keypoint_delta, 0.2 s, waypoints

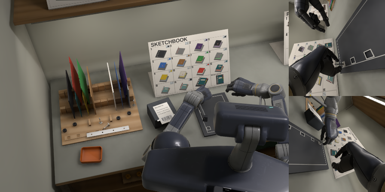R 378 1325 1096, -31 83 47, -86 -46 24, 9, tips 15 30 124, 15 64 126, 6 44 74, -10 40 66, -21 39 60. L 227 1381 1097, -22 85 47, -87 5 -49, 8, tips 15 -31 124, 15 -63 125, 7 -44 72, -10 -41 65, -21 -39 59. Base. Camera 1422, -3 77 63, 100 4 0

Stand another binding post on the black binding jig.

R500500500t500500500i500500500m500500500r500500500l500500500 L502485495503500503495501498t500500500i500501500m500500500r500500501l500500500 B500500500
